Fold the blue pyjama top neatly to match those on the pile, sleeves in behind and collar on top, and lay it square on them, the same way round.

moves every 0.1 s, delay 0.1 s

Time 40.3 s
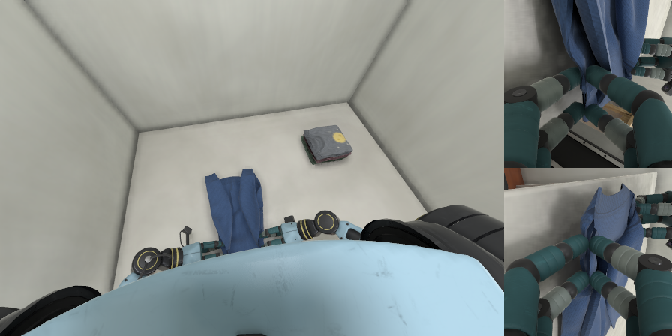C560 R512654269418555484445417493000t520493630i519508631m481508631r481494631e608587236 L475654261582555517553417516000t521505631i519489632m481490633r481504630e420591184

R501502498
R501501499501499499500 L499501499
hold
hold
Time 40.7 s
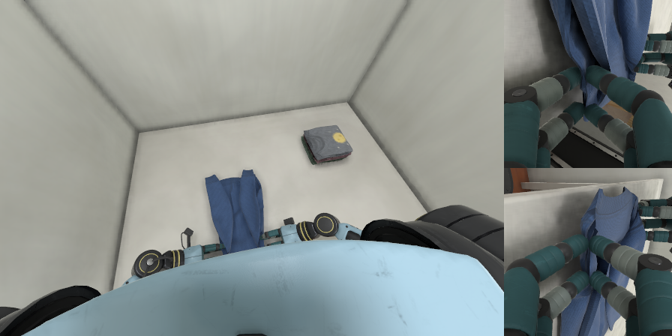C560 R512656268419557484444418489000t520493630i519508631m481508631r481494631e608587235 L475655260580557517556418511000t521504631i519489632m481490633r481504630e420591183

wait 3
L499500500m500545460
Rt498524485i500463471m500463471r500537470 L499501500t498474483i500541469m500540468r500466473
R501501501t498509494i500482488m500482488r500517488 Lt498492493i500521487m500521486r500486490
Rt499492501i500504499m500505499r500494499 L499501500t498510500i500498498m500497497r500508500
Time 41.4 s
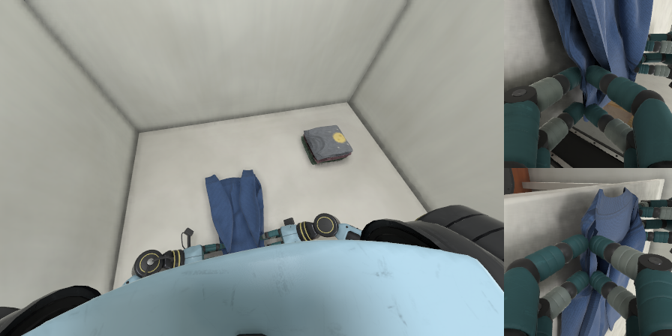C560 R512656268420557484444418489000t520493630i519509631m481508631r481493631e608587235 L475656260580557517556418511000t521505631i519489632m481490633r481504630e420591183

R501501501t499488501i500511500m500511500r500488500 L498500500t498514501i500492499m500491499r500515502
R502500501t499487502i500512501m500513501r500486501 L497500500t499515502i500490500m500489500r500516503
R504500501t500493501i500509501m500509501r500490501 L496500499t500508501m500492501r500510502
R506500501t500498500i500503500m500503500r500497500 L493500499t500502500i500497500
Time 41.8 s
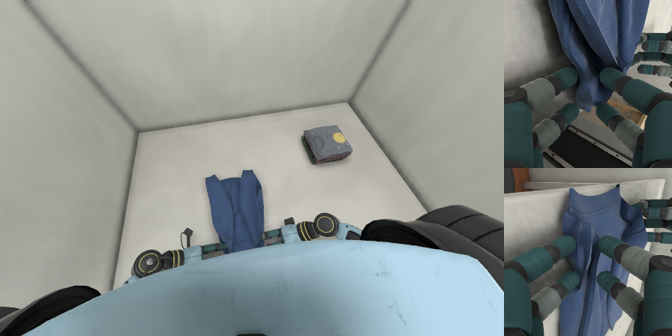C560 R513656268420557484444418488021t518481631i519518631m481518631r481482631e608587235 L475656260580557517556418511021t519519631i519482631m481483631r481518631e420591183

R509500502t500501500 L490500498e499498498
R512499502 L487499498t500499500
R515497503 L485497497
R517495504 L483495497
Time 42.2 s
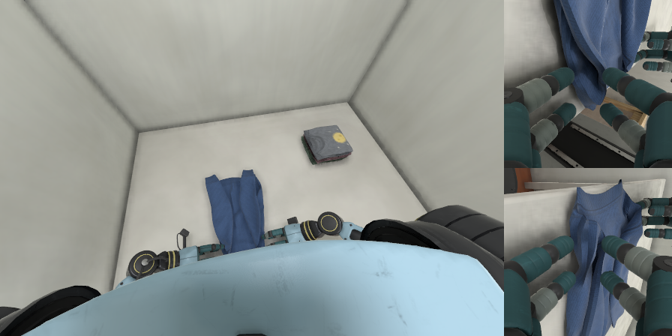C560 R516656269420557484444418488022t519481631i519519631m481519631r481480631e610585236 L471656259580557517556418511023t519520631i519481631m481481631r481519631e419590183

R518493504 L482493496
R519490504 L481490496
R518487504 L481487496
R517484504 L482485496
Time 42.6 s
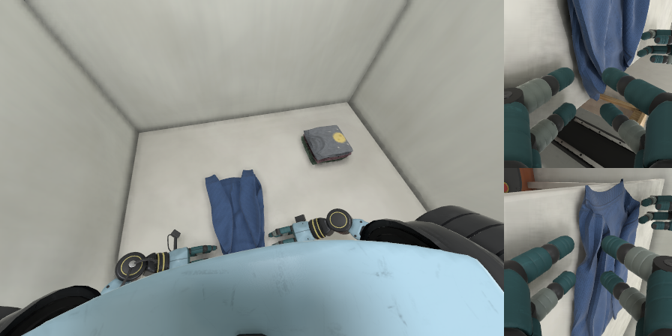C560 R523653270420558484444418489022t518481631i519519631m481519631r481481631e613580236 L465653258580558517556418511023t519519631i519481631m481481631r481519631e417587181

R515484503 L485484497
R512484502 L488484498
R507489501 L492489499
hold
